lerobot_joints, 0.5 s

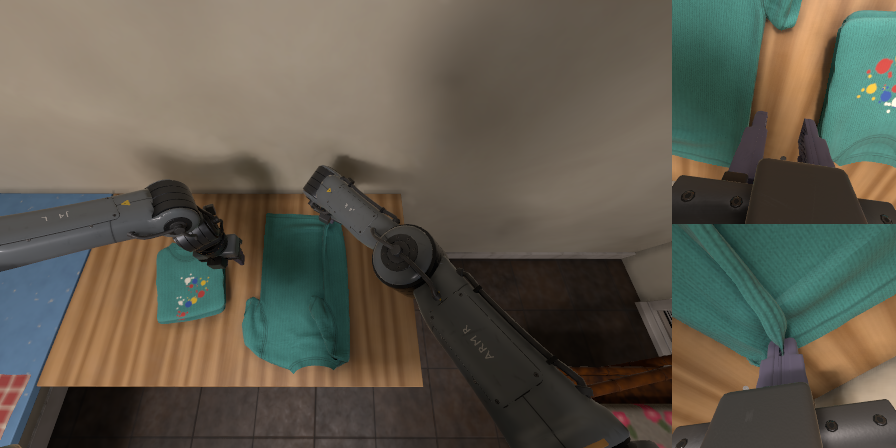R joints 71 -18 -127 21 -55 14 -9, 596 16 24, 14 0 -99, 47 88 6, 3. L joints 95 49 -122 110 -62 -6 -27, 419 279 132, 0 0 -100, -9 100 0, 33. Torso joints 646. Base. Head 0 66. Camera 220 0 816, 41 0 -91, 0 -100 0
{"right_j1.pos": 70.6, "right_j2.pos": -18.5, "right_j3.pos": -127.3, "right_j4.pos": 21.5, "right_j5.pos": -55.1, "right_j6.pos": 13.5, "right_j7.pos": -8.8, "right_grip.pos": 3, "left_j1.pos": 95.0, "left_j2.pos": 49.4, "left_j3.pos": -122.1, "left_j4.pos": 110.1, "left_j5.pos": -62.5, "left_j6.pos": -6.2, "left_j7.pos": -26.7, "left_grip.pos": 36, "t1.pos": 646.0, "forward.pos": 0.0, "left.pos": 0.0, "turn_left.pos": 0.0, "pan.pos": 0.0, "tilt.pos": 65.9}

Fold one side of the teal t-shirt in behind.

{"right_j1.pos": 75.5, "right_j2.pos": -11.4, "right_j3.pos": -121.8, "right_j4.pos": 35.4, "right_j5.pos": -55.9, "right_j6.pos": 6.8, "right_j7.pos": -11.2, "right_grip.pos": 2, "left_j1.pos": 95.0, "left_j2.pos": 49.4, "left_j3.pos": -122.1, "left_j4.pos": 110.1, "left_j5.pos": -62.5, "left_j6.pos": -6.3, "left_j7.pos": -26.7, "left_grip.pos": 36, "t1.pos": 646.0, "forward.pos": 0.0, "left.pos": 0.0, "turn_left.pos": 0.0, "pan.pos": -0.1, "tilt.pos": 65.9}
